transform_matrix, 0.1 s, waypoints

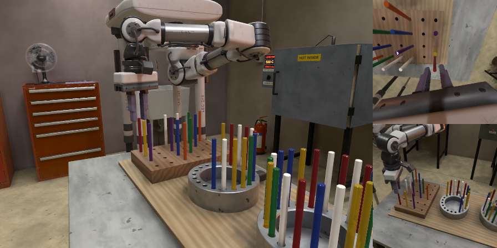R 523 -285 150, 0 0 -100, 28 -96 0, 22. Base. Camera 1190 -480 289, -86 45 -23, 46 89 -2
matrix: 0.961 0.278 -0.004 0.523 0.278 -0.961 0.001 -0.285 -0.004 -0.002 -1.000 0.150; gripper: 0.022
base: 0.000 0.000 0.000

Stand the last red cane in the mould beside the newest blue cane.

matrix: 0.961 0.278 -0.004 0.523 0.278 -0.961 0.001 -0.285 -0.004 -0.002 -1.000 0.134
base: 0.001 0.000 0.000
